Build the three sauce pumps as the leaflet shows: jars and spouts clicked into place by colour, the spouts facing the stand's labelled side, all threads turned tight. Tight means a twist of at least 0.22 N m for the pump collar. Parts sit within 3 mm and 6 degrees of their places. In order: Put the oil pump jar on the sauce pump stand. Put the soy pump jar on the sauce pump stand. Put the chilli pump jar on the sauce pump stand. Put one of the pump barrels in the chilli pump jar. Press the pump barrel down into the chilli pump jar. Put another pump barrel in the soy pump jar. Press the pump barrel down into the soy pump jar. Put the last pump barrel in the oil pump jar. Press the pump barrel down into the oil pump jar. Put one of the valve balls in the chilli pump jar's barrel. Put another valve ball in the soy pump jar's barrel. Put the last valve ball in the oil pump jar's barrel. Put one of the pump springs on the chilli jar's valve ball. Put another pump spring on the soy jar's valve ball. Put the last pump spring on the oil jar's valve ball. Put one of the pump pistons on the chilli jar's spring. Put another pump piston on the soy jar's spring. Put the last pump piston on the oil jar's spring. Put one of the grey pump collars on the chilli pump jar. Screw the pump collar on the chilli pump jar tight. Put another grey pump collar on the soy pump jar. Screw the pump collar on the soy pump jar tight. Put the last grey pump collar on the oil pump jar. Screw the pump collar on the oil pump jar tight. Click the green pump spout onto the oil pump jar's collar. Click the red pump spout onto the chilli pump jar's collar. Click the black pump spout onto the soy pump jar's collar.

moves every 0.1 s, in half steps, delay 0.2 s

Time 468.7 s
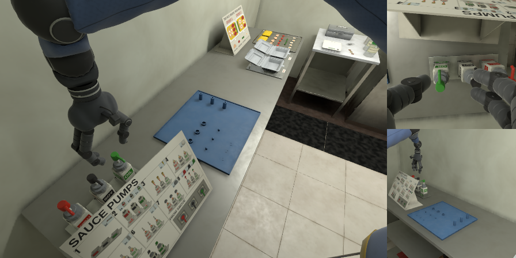C548 R442606329497600493442493419061t500458677i515541678m485541678e547495369

done
